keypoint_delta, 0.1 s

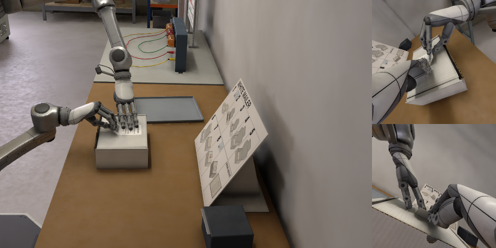R -224 673 1285, 78 62 11, 62 -78 -1, 0, tips 17 41 134, 25 53 135, 6 55 135, -11 53 131. L -209 712 1411, -1 100 7, -30 -7 95, 44, tips 30 -105 101, 29 -158 101, 5 -172 101, -19 -159 102. Base. Camera 779, 2 46 89, 100 -5 0

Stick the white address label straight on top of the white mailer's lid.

R503497500500500498500500498t500499500i500501500m500501500r500501500 L501509499498498496489501527t500500500i500508509m498515517r500507508 B500500500
